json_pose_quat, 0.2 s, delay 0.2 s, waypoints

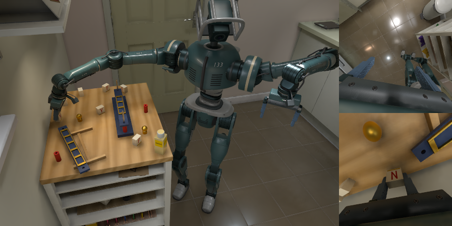R 560 -633 1034, 15 -26 -95, 87 49 0, 39. L 309 382 1209, 0 0 -100, 0 -100 0, 110. Base. Camera 1230 329 1845, -72 -34 -61, -44 90 2
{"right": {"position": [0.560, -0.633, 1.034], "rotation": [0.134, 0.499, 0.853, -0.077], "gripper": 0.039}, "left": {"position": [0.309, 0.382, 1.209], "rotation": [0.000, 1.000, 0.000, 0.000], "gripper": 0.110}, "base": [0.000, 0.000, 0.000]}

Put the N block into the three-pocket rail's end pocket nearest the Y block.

{"right": {"position": [0.545, -0.604, 1.057], "rotation": [0.127, 0.495, 0.856, -0.075], "gripper": 0.000}}
